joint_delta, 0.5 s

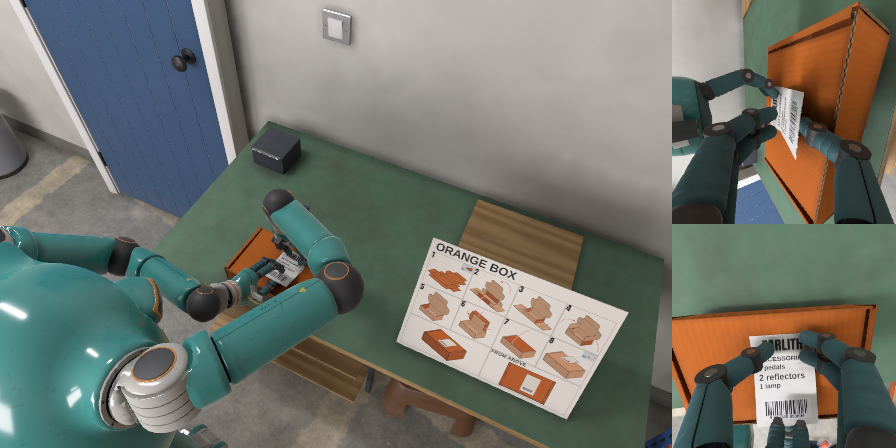R joints 90 46 -84 92 -101 74 -24, 521 -118 91, 13 -2 -99, 2 -100 3, 27, tips 0 -19 143, 12 25 146, -12 24 145. L joints 55 5 -70 105 -16 -97 81, 435 -120 110, 84 -12 -52, -53 -4 -85, 20, tips 0 22 146, 12 -15 146, -12 -15 146. Torso joints 467. Base. Camera -48 -593 1161, 53 32 -79, 53 -85 1

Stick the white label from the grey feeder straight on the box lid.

R494500498501494491503507t500493502i500500500m500501502 L478503476553474457498497t500495499i500500500m500500500 B500500500
